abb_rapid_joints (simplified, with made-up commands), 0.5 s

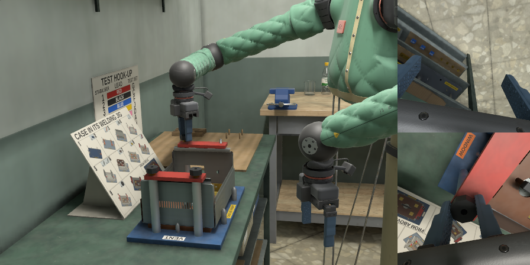R joints 65 40 -81 113 70 -90 52, 670 -102 201, 0 0 -100, -34 94 0, 31. L joints 84 83 -123 129 62 -61 53, 453 456 102, 0 0 -100, 0 100 0, 110. Torso joints 909. Base. Camera 871 1358 583, -16 -96 -24, -98 18 -4
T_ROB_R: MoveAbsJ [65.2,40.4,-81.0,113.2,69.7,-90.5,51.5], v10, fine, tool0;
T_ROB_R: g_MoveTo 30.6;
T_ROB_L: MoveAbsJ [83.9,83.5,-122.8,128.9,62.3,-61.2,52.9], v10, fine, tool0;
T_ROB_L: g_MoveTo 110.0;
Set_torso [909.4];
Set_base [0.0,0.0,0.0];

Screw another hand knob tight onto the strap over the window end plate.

T_ROB_R: MoveAbsJ [59.6,39.1,-74.0,112.8,66.7,-95.1,112.2], v60, fine, tool0;
T_ROB_R: g_MoveTo 0.6;
T_ROB_L: MoveAbsJ [83.9,83.4,-122.8,128.9,62.4,-61.2,52.9], v10, fine, tool0;
